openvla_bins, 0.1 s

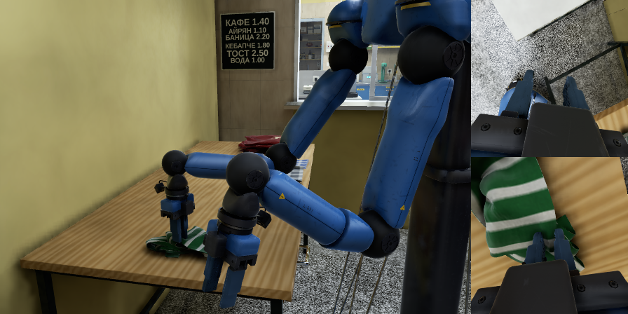R -165 234 1135, 2 97 24, -55 22 -81, 17. L -30 244 689, -23 96 15, -62 -26 74, 44. Base. Camera 1359, -2 -97 -25

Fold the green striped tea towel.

128 128 128 128 128 128 38 128 128 128 128 128 128 120 128 128 128
